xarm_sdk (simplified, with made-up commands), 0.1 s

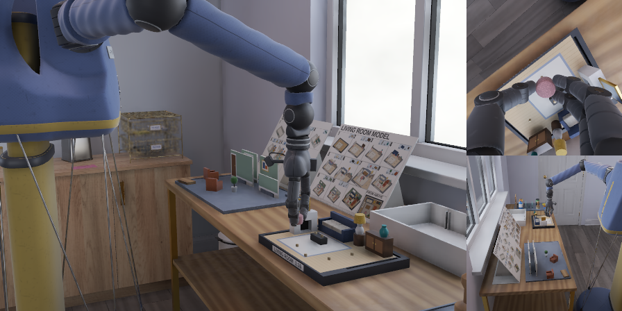R 616 -591 108, -2 3 -100, 47 88 2, 26, tips 0 -25 176, 15 23 178, -15 24 177. Base. Camera 196 -1858 508, 19 96 -18, 98 -20 -2
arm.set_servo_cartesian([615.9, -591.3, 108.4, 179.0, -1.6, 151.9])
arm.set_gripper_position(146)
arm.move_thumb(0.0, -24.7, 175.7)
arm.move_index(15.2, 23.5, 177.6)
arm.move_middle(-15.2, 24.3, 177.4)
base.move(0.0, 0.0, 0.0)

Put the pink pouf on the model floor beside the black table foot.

arm.set_servo_cartesian([616.0, -597.4, 81.4, 179.0, -1.2, 151.9])
arm.set_gripper_position(64)
arm.move_thumb(0.0, -13.6, 171.8)
arm.move_index(15.2, 14.5, 175.1)
arm.move_middle(-15.2, 14.8, 174.6)
